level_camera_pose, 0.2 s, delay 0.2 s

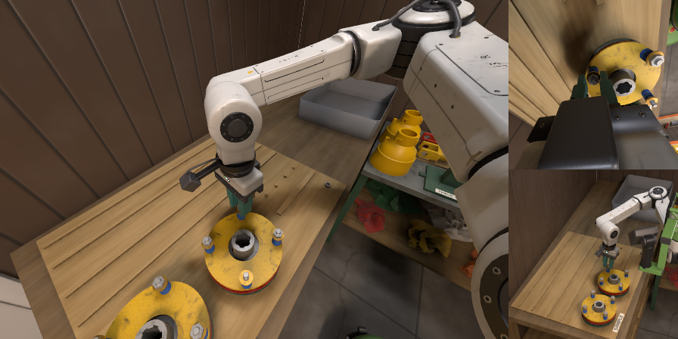R -32 359 253, 0 100 0, 68 0 -73, 25. Base. Camera 1304, 0 70 72, 100 0 0
R492590313500600500568500427025 B500500500

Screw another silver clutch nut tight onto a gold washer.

R492590313500600500599500514025
